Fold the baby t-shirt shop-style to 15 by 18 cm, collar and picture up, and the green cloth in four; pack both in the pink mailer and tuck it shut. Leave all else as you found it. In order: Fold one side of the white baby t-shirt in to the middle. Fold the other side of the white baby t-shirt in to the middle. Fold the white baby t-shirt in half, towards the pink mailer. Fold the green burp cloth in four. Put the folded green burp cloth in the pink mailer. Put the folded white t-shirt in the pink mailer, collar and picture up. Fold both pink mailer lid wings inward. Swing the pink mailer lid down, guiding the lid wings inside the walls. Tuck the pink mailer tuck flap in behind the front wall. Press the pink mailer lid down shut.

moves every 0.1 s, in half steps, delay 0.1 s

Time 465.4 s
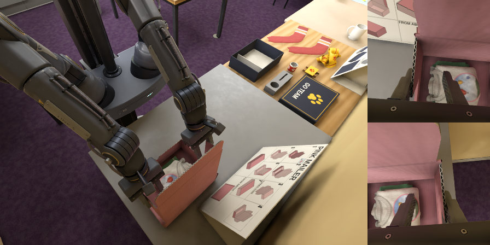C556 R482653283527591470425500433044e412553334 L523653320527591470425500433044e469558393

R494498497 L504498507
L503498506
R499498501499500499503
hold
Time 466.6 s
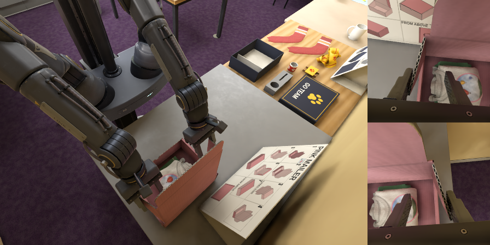C556 R481653282528591470426500433056e411553334 L525653321527591470425500433056e470557394

R500498503500500500510 L499498501500500500509
hold
hold
hold
R500498503500500500510 L500498503500500500510
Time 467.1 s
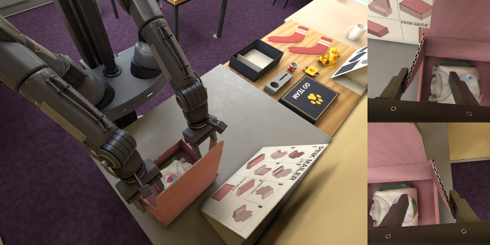C556 R481653282528591470426500433066e411553334 L524653321527591470425500433066e470558394

hold
hold
hold
R500500503499500501508 L500500503500500500508
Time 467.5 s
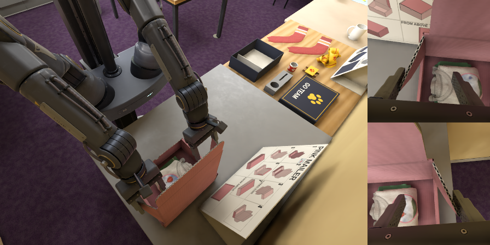C556 R481653282528591470426500433076e411553334 L524653321527591470425500433076e470558394

hold
R500498503
hold
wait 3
Re511496508
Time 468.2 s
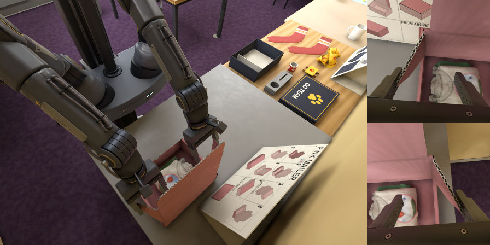C556 R481653282527591470426500433084e411553334 L524653321527591470425500433084e470558394

Re520494517
Re521494518
hold
hold
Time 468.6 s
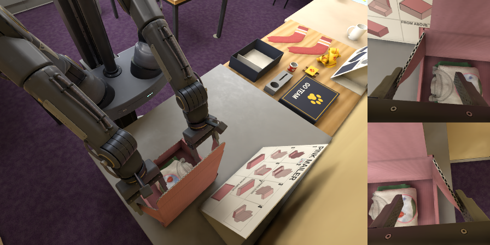C556 R481653282527591470426500433084e414552337 L524653321527591470425500433084e470558394

hold
R499500504
R499504507e513498507
R497508509503500500500e527496515
R499508510504500501500e537496522
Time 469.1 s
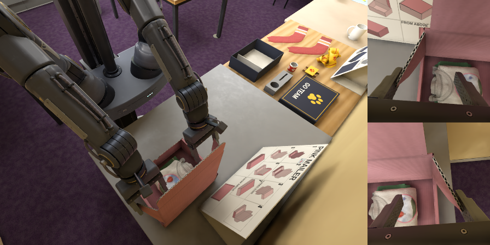C556 R480654282527591470426500433084e415551337 L524653321527591470425500433084e470558394

R499504507e540496528
R500498503e541496532
R501492499499500499500e539496532
R501486496496500499500e531496528
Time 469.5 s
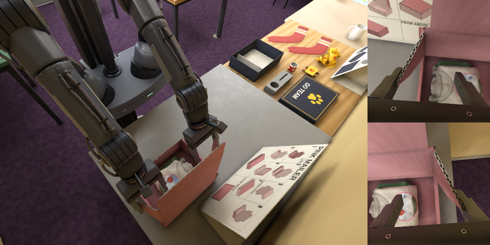C556 R480655283527592471426501433084e423550343 L524653321527591470425500433084e470558394

R503488497e520498520
R500492500e510500510
hold
hold
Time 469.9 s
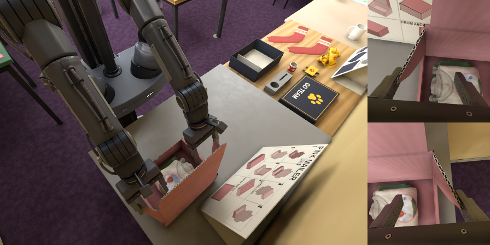C556 R481653282527591470426500433084e427549348 L524653321527591470425500433084e470558394

hold
R501500504499502499497 L496498504497508500500
R502500507 L493498504497514497497
R502500507 L493498507497520497500
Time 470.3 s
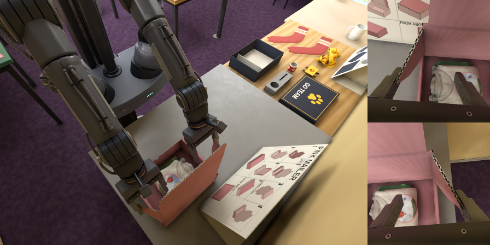C556 R481653282527591469425500434084e427549348 L524653321526591468423500436084e471557394

R499500504 L489500509499524499496
R499502501500502500491 L490500510499526499500
R500502503500502500486 L489498509497526497500
R500502503500502500500 L489498509497528497497
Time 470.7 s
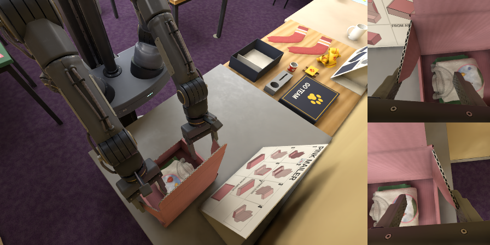C556 R481654283527591469425500434068e427549348 L522653323522590463414501450080e475554398

R499502504500502500494 L490498510497530497495
R497504503500504500500 L492500511499532499500
R497504503499504499493 L493500513499534499497
R500504503 L496500513497534497500
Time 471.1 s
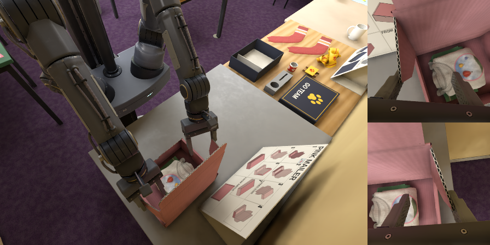C556 R480654283526591468423500436055e428550348 L520653324515589457405502470072e483551403

R500504503500502500494 L499500513497536497500
R500502503500502500500 L499500513497536497500
R500502503500502500493 L500500511497538497495e554504525
R499500504499502499500 L499500510497538497500
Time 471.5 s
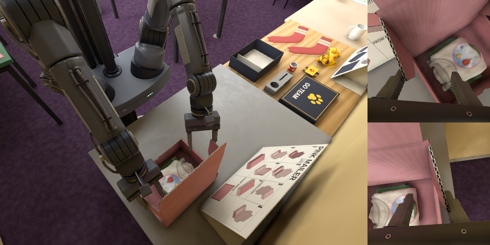C556 R480655283526591468422500437043e429550349 L520654326505588453400503495067e495550409

R497500503499502499494 L500500508497536497497
R497498503500504500500 L500498508496536496500
R499498504500504500494 L502498507496536496500
L502500507497536497500
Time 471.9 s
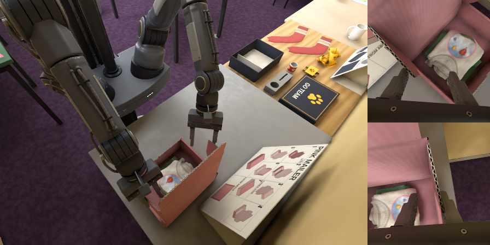C556 R480656283526591467421500439031e429550349 L520654328495587451402506521064e505552414

R497498503500502500495 L503500506497534497496
L501500504497534497500
R500498503500502500495 L501500504497532497500
R500498503499502499500 L503500503499530499500
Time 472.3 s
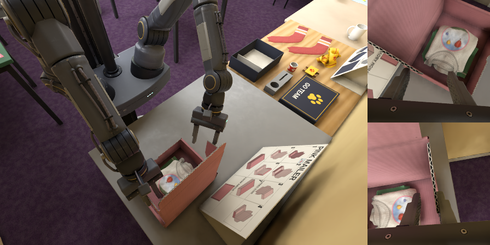C556 R480656283526591467420500440021e430550350 L521654329485586452410509544060e513555417

R500500503499502499496 L503500503499528499496
R497500503500502500500 L501500501499526499500
R497500503500502500496 L501500501497524497500
L501500501496522499500
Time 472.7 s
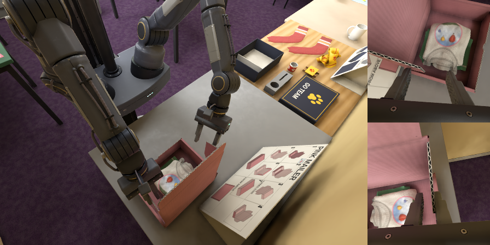C556 R480656283525591466419500441013e430550350 L522654329477586455421511560056e519558418

R500498503 L501498501497518500500
L500498500500512500500
hold
hold
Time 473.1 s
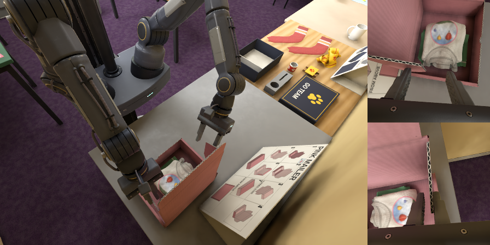C556 R480656284525590466419500441013e430550351 L523654329473586456428512568056e522561419

hold
R499498501500502500496
R496498501500502500487
R494498500
hold
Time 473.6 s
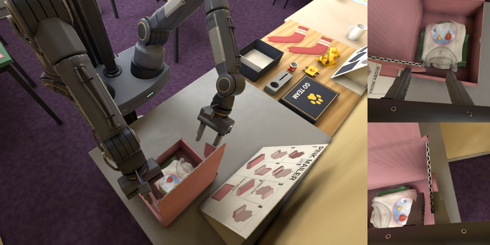C556 R480656283525590465419500442013e431550351 L523654329473586456428512568056e522561418

R497498500
R499498501
hold
L497500503
R494502506496498496500 L494502506
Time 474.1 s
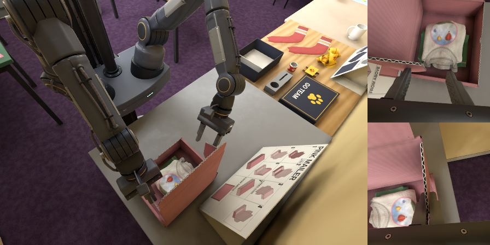C556 R479656283525591465419500442002e430550351 L523654329473586456428512568056e522561418

R493504510493500493500 L490504510
R490506513491500492500 L489504511
R492506511491500492500 L487504513501502501500
R490508513490498490500 L487506513
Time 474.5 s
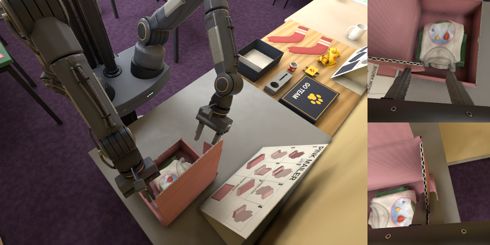C556 R478657284528588462419501442002e429549351 L521655330473586456428512568056e522560419

R489508514489500489500 L486508514501502501500
R487512516487500487500 L486508517501502501500
R487512516487500487500 L485510519503502503500
R487514516486498486500 L486512517
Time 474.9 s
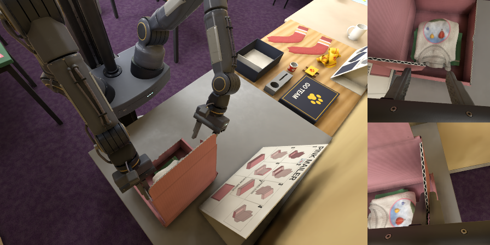C556 R476659287535582455419502442002e427548351 L519657333471586458429510569056e522560420

R487514516484498487500 L485514516501502501500
R487514516484500487500 L485512516501502501500
R487516516487500487500 L486512517503502503500
R489516514486500486500 L486514517503502503500
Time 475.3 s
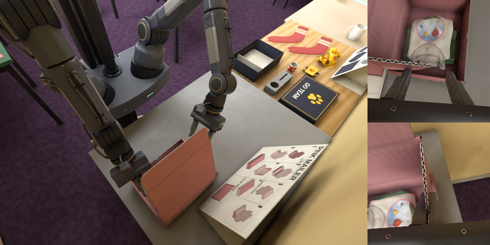C556 R474662289542573446419503441002e426549349 L516660336470586460429508570056e523560421

R490516513484500487500 L486516514
R490518513484500487500 L486516514501504501500
R490516513487498487500 L487514513501504501500
R494510509491498492500 L492510509501502501500
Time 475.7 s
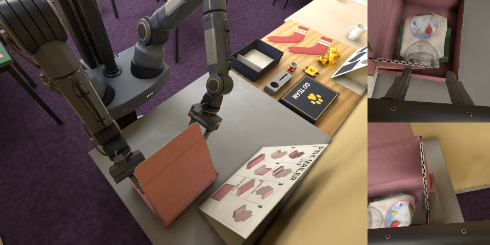C556 R472665292548563439419505441002e429553344 L514663339468586461430506571056e524561421

hold
R500498503500500500500 L499498501
hold
hold
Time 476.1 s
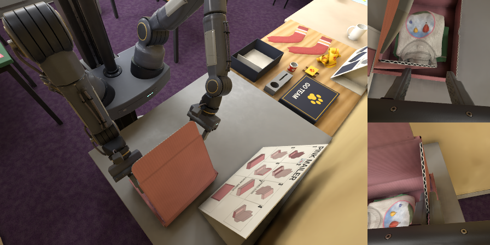C556 R471667293550559437420505441002e431555342 L513664340467587462431505572056e524561421

hold
R499504504497500497500 L496502504
R496508507494500494500 L494506506501500501500
R493514507489500492500 L493512510501502501500
R492518509486498489500 L492516511501502501500
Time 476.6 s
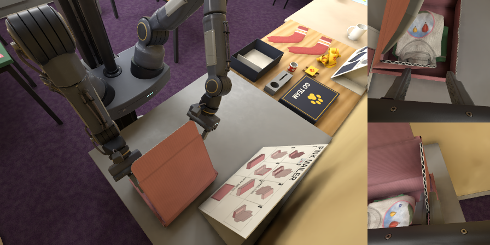C556 R471667293551557436420505441002e433557341 L512665341467587463430505572056e524561421

R492520509484498487500 L490518513501502501500
R492520509483496489500 L489518511503502503500
R492520509484496490500 L490520513
R490520507484494490500 L490520513503502503500
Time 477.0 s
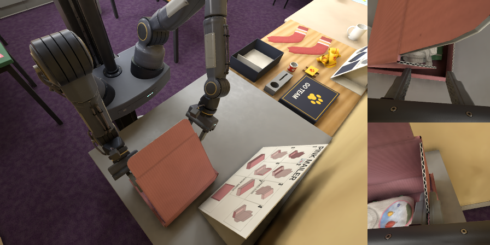C556 R469671294555547431420506440002e440566334 L511668343466587464431503572056e525563420

R492520506484496490500 L492520511
R492520506484496490500 L494518509501502501500
R493518504486498492500 L494516509e504510490
R493516504487496493500 L496516507e504508490
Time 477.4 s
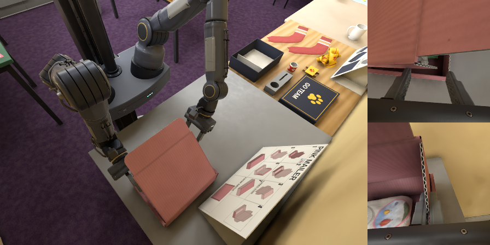C556 R468675296561533428423504436002e447580328 L510673345464587466432501573056e527565419

R496512504489498494500 L494512506e504508493
R497508503493498496500 L496510504e504508496
Le503506497
R499500501
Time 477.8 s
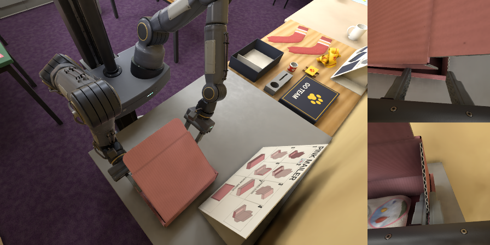C556 R467678296563525427424502435002e450590325 L509676346464587466432500573056e528566418

hold
hold
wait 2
L497498500
hold
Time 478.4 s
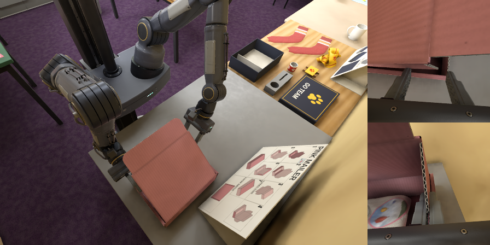C556 R467678296563525427424502435002e450590325 L509676346464587466432500573056e528566418

hold
hold
L503496506
L509490511501502499503
L516484515
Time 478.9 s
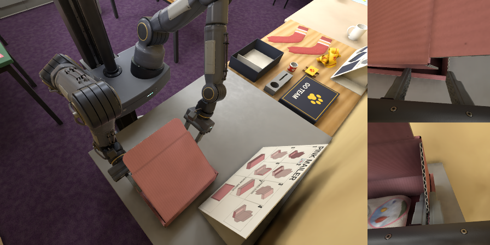C556 R467678296563525427424502435002e450590325 L509676346464587466432500573056e528566418

L519480518503500497504
L519476518
L513470515503500497500
L509464508504500496500
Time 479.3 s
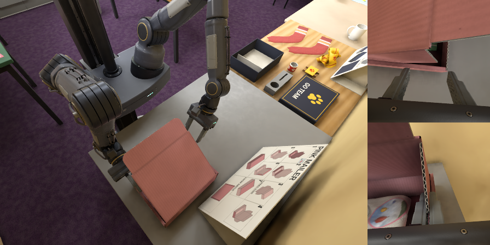C556 R467679296564525427424502435002e450590325 L513672349465588468432500574060e527563422

L500456503506500494505
L497446500507500493500
L496438499507500493500
L499432499507500493500
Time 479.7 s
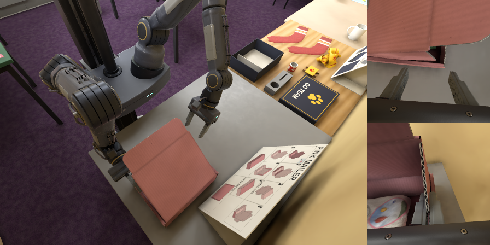C556 R467679296564525427424502435002e450590325 L514663350468590471433500574065e521557424

L497430497507500493505
L497438497507500493500
L494448497506500491500
L491456494504500493500
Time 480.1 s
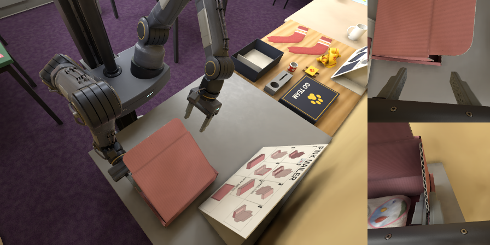C556 R467679296564525427424502435002e451590325 L514650350473593476432500574070e514551427

L487462490504502493505
L481464485504502493500
L473468479506500491500
L469472475504500493500e471494475
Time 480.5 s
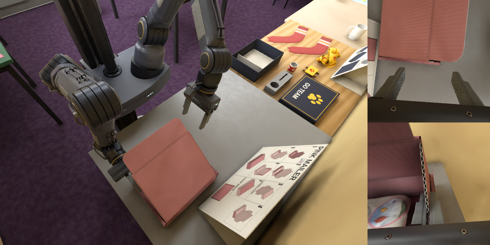C556 R467679296564525427424502435002e450590325 L511642347478595479433501574075e509548427

L466476472504502493505
L469482472504502493500
L467488471504500493500
L466496472504500493500
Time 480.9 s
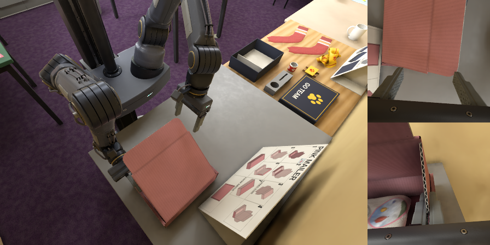C556 R467679296564525427424502435002e451590325 L505637341483597482434502575080e504547423

L466500472503500494500
L464504471504500496500
L464506468503500494500
L463508469503500494500
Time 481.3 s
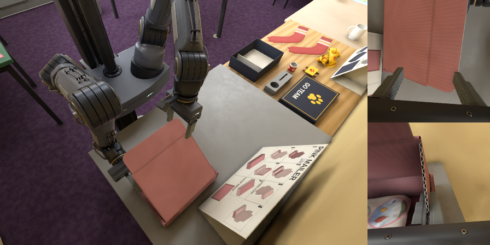C556 R467679296564525427424502435002e451590325 L498637335487598485433502575080e500548416

L467508474503500494500
L476504479503500494500
L484502487501500496500
L491502494
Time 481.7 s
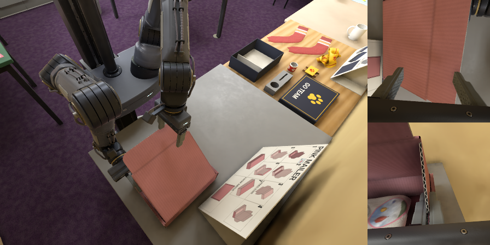C556 R467679296564525427424502435002e451590325 L492638330491599487434503575080e495550409

hold
hold
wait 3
L499498504
hold
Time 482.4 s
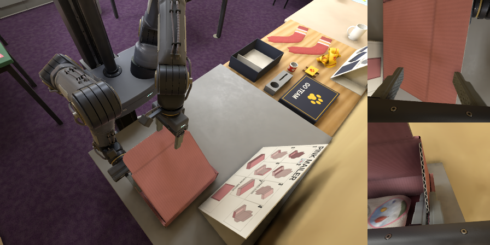C556 R467679296564525427424502435002e451590325 L491639328492599488434504575080e495551408

L500498503
hold
L500498503
hold
L497502500
L493508496
L490514490
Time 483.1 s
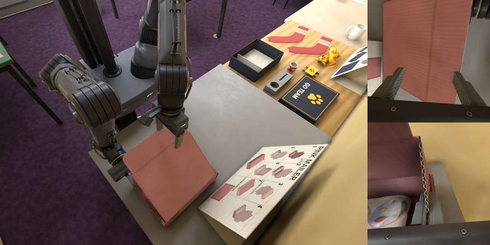C556 R467679296564525427424502435002e451590325 L491639328492599488434504575080e495551408

L487518487
L486520486
L486518486
L487516490
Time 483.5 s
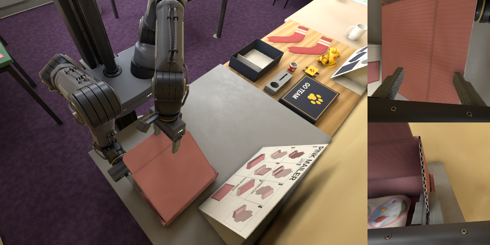C556 R467679296564525427424502435002e451590325 L488642325492599488434504575080e494553405

L490512493
L493512499
L493514504
R500498503500500500500 L494514509
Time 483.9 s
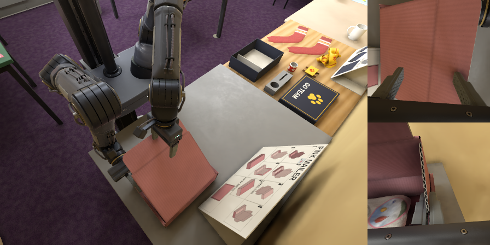C556 R467679296564525427424502435002e451590325 L487645323492599488434504575080e493554402

L494516509
R500498503 L494518509
L494520509
L494520509
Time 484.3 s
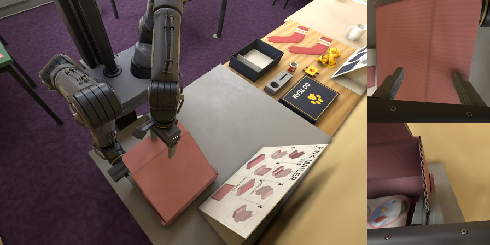C556 R466679296564524427424502435002e451591325 L485648324491599488434503575080e493555402

L494522509
L496520507
L497520506
L499518504
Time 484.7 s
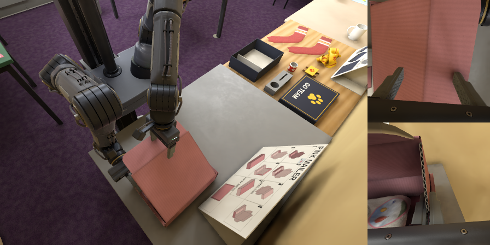C556 R467679296564523427424502435002e451592324 L484652325491599488434503575080e493555401

L499518504
L500514503
L500510503
hold
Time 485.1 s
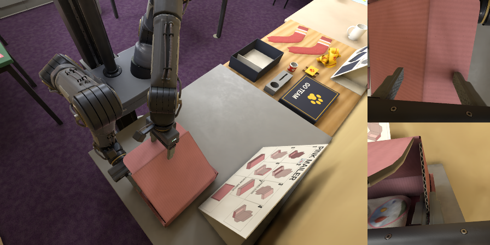C556 R467679296564523427424502435002e451592324 L484654326491599488434503575080e493556400

hold
L500498503
L500492503
L500486503
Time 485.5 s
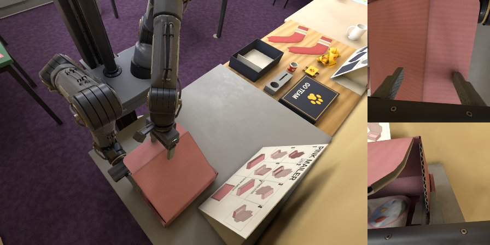C556 R467679296564523427424502435002e451591324 L484654326491599488434503575080e493556400

L501486501
L501484501
L503484500
L503486500
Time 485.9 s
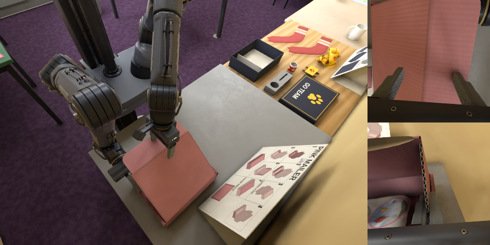C556 R467679296564524427424502435002e451591325 L485651325492599488434503575080e493555401

L503490500
hold
L501496501
hold
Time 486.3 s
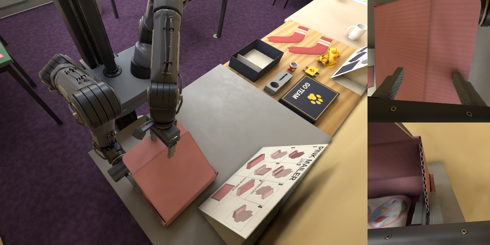C556 R467679296564525427424502434002e451590325 L485649325492599488434503575080e493555402

hold
hold
R499498501500500500510
hold
hold
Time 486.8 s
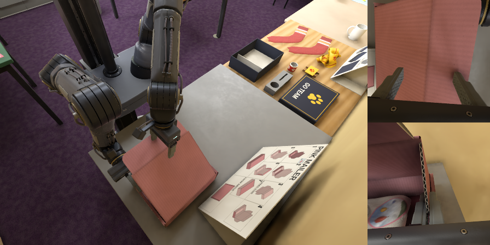C556 R467679296564525427425502434002e451590325 L485649325492599488434504575080e493555402

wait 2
R499498501
R499496501
R497496503496500499500
R497494506494500497500
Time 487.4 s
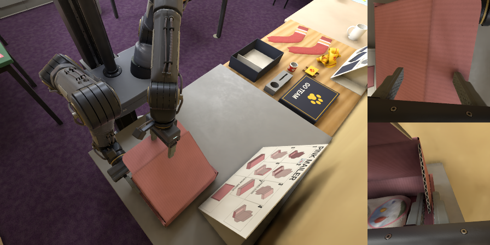C556 R466678296564525427424502434012e450590325 L485649325492599488434504575080e493555402

R494492509496500496500
R493488510496500496500
R490486513494500497500
R490486513494500497500
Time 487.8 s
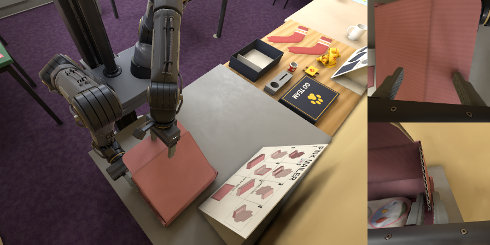C556 R465677297564520426425501434012e451592324 L485649325492599488434504575080e493555402

R489484514494500494500
R489486514494500494500
R490486513496500496500
R492488511494500497500
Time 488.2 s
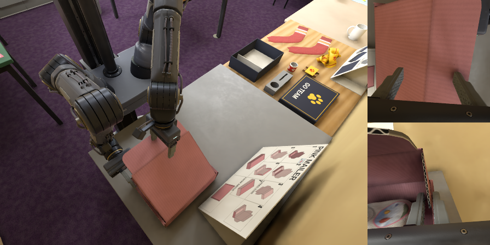C556 R463674300565516426425501434012e451594323 L485649325492599488434504575080e493555402

R493490510494500497500
R494494509494500497500
R499496504496500496500
R500498503
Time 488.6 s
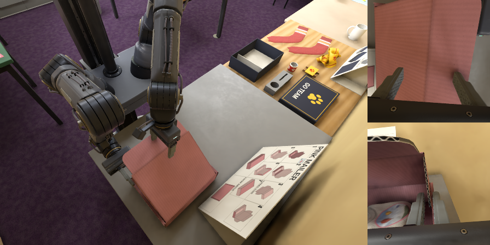C556 R462672301565512425424500434012e451596323 L485649325492599488434504575080e493555402

hold
hold
R500498503500500500496
hold
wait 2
